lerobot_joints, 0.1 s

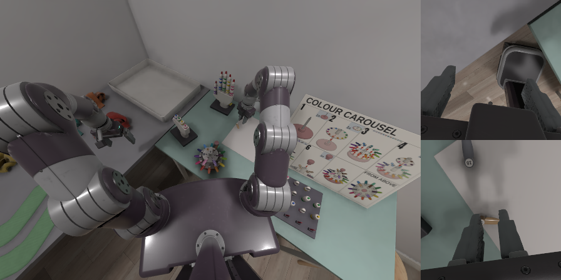R joints 12 51 3 88 1 39 -130, 518 -282 56, -1 1 -100, -88 -47 0, 23. L joints 27 6 31 98 0 45 -27, 379 351 183, 1 0 -100, 0 -100 0, 94. Torso joints 781. Base. Camera 9 -9 744, 50 -7 -86, -14 -99 0
{"right_j1.pos": 11.8, "right_j2.pos": 51.5, "right_j3.pos": 2.6, "right_j4.pos": 87.7, "right_j5.pos": 0.6, "right_j6.pos": 38.8, "right_j7.pos": -130.4, "right_grip.pos": 25, "left_j1.pos": 27.2, "left_j2.pos": 5.7, "left_j3.pos": 30.7, "left_j4.pos": 98.5, "left_j5.pos": 0.2, "left_j6.pos": 44.6, "left_j7.pos": -27.4, "left_grip.pos": 100, "t1.pos": 780.8, "forward.pos": 0.0, "left.pos": 0.0, "turn_left.pos": 0.0}

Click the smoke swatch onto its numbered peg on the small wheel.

{"right_j1.pos": 15.4, "right_j2.pos": 60.3, "right_j3.pos": -0.4, "right_j4.pos": 75.4, "right_j5.pos": 0.7, "right_j6.pos": 44.4, "right_j7.pos": -130.5, "right_grip.pos": 25, "left_j1.pos": 27.2, "left_j2.pos": 5.7, "left_j3.pos": 30.7, "left_j4.pos": 98.5, "left_j5.pos": 0.1, "left_j6.pos": 44.6, "left_j7.pos": -27.4, "left_grip.pos": 100, "t1.pos": 780.9, "forward.pos": 0.0, "left.pos": 0.0, "turn_left.pos": 0.0}
